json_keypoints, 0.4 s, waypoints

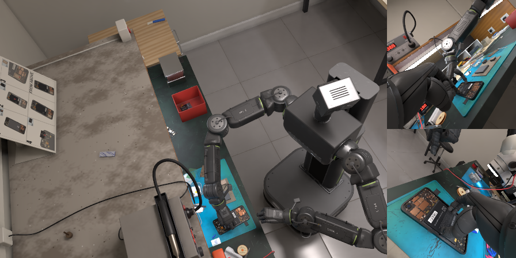R 574 -6 21, 0 0 -100, 19 98 0, 38, tips 12 14 104, 20 64 105, 5 64 105, -9 34 56, -18 32 50. L 466 80 82, 43 -45 -79, -54 57 -62, 0, tips 18 -37 68, 15 -38 104, 5 -37 63, -8 -34 56, -19 -32 50. Base. Camera 790 431 1657, -20 -48 -85, -78 61 -16
{"right": {"points": [573.8, -5.4, 140.6, 568.3, -34.2, 20.7, 579.6, 22.4, 20.5], "thumb": [12.4, 13.7, 104.3], "index": [19.7, 63.9, 105.0], "middle": [5.4, 64.1, 104.7], "ring": [-8.5, 33.6, 55.9], "little": [-18.1, 32.4, 50.2]}, "left": {"points": [414.9, 134.2, 175.9, 460.5, 86.1, 75.4, 471.4, 74.7, 87.8], "thumb": [17.7, -36.8, 67.7], "index": [14.7, -38.5, 104.0], "middle": [5.0, -36.9, 62.6], "ring": [-8.2, -33.5, 55.6], "little": [-18.6, -32.3, 50.4]}, "base": [0.0, 0.0, 0.000]}

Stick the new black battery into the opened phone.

{"right": {"points": [574.1, -6.6, 162.7, 568.5, -35.7, 42.9, 579.8, 21.5, 42.6], "thumb": [12.5, 14.4, 104.7], "index": [19.8, 65.8, 105.9], "middle": [4.5, 65.0, 105.2], "ring": [-8.5, 33.7, 56.0], "little": [-17.9, 32.3, 50.1]}, "left": {"points": [416.4, 134.2, 175.8, 462.0, 86.2, 75.2, 472.8, 74.8, 87.5], "thumb": [18.1, -37.1, 67.6], "index": [14.7, -38.4, 104.3], "little": [-18.6, -32.3, 50.3]}}
